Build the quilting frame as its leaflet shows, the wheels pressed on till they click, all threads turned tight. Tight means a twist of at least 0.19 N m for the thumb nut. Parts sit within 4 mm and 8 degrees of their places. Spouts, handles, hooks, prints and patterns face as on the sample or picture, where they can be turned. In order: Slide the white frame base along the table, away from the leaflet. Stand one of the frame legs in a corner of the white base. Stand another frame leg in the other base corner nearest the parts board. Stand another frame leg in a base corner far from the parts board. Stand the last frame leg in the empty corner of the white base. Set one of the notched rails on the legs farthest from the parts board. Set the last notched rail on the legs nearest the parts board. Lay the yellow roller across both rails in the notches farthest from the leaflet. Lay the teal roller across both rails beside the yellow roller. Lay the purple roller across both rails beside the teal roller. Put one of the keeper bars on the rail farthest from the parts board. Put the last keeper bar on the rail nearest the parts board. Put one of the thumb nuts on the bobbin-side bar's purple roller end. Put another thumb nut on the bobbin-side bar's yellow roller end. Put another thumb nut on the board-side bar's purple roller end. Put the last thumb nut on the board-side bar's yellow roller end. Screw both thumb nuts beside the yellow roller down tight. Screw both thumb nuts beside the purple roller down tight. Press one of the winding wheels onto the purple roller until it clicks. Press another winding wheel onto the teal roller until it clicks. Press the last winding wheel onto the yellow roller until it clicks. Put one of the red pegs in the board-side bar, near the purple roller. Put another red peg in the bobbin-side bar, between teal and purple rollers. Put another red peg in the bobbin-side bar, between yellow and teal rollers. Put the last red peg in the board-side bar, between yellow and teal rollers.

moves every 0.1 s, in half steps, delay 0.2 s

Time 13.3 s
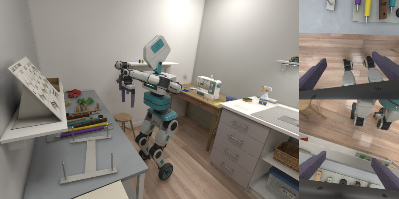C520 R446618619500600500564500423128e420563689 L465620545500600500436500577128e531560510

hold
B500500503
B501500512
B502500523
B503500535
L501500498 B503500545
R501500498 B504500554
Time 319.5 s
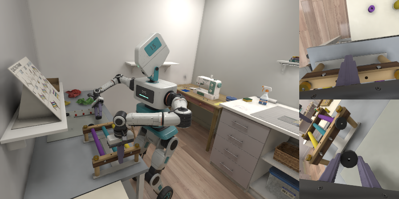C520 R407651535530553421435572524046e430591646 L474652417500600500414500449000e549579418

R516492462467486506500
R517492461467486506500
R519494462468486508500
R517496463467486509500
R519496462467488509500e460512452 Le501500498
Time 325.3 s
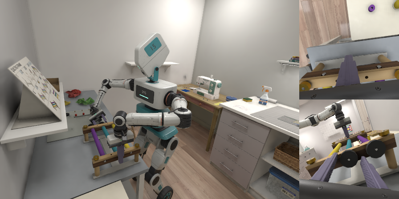C520 R422649505551500414425550456065e405598615 L474652417500600500414500449000e549580418

R484500523502502501500 L522496503501500503500
R466500550504504501500 L545492509502500504500
R448500566513510502500 L560490526e566494499
R431502570521516505500 L562494540e557492502
R420500572526520508500 L551504539499500497500
R417500569527522506500 L535510531498500496500
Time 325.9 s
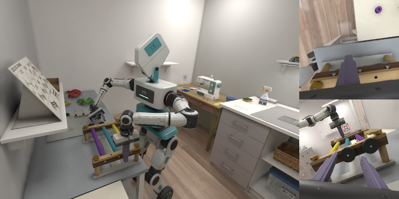C520 R416650514547505412423551462065e409595622 L482651420498600501414499449000e558579417

R415502566527524506500 L518510517
R414502563528524509500
R415502561528524509500 L500500500501500498500
R416502559526524508500
R416504559525524510500
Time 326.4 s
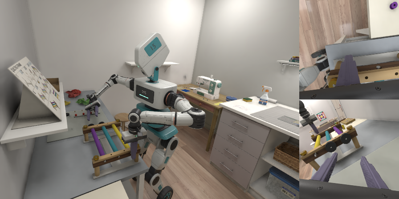C520 R393650533527531409415552493065e422590639 L490652426499600500414499449000e565579418

R415504558525524510500
R415504558525524510500e515500510
R413504557524526511500e513504506
R412504556523526513500 L500500500
R410506558524524514500
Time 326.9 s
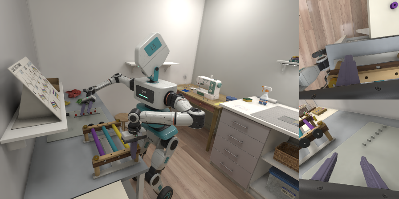C520 R370651550503554416413542524065e428589644 L490652426500600500414500449000e565579418

R408508558524524514500
R406508557524526514500
R403512558524526514500
R402514557522524515500
R406520550520522513500
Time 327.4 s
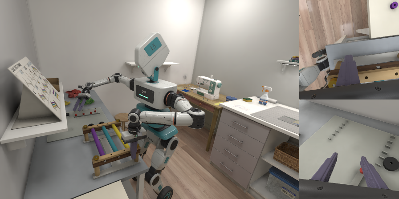C520 R344652566476570432418523552065e426588643 L490652426500600500414500449000e565579418

R414524541518520512500
R432528529515516510500
R453526516512512508500
R477518506
R493506503
